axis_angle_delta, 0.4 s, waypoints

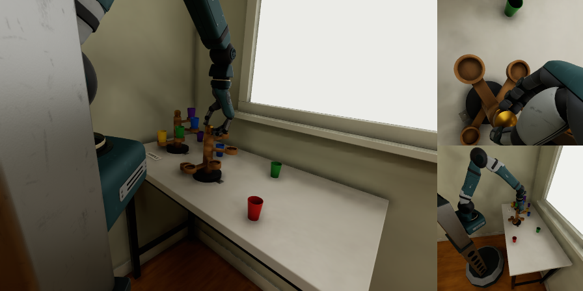R 469 -220 193, 25 55 -80, -32 -73 -60, 26, tips 15 26 125, 22 64 125, 5 71 125. Base. Camera -238 -230 367, 94 -3 -33, -1 -100 6

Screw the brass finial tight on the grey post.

position: -0.2 0.1 0.3; rotation: 0.01 0.03 1.00 7.1; gripper: 3.9; thumb: -0.1 -0.6 0.0; index: -0.1 1.1 0.0; middle: -0.1 0.2 0.0
base: 0.0 0.0 0.0
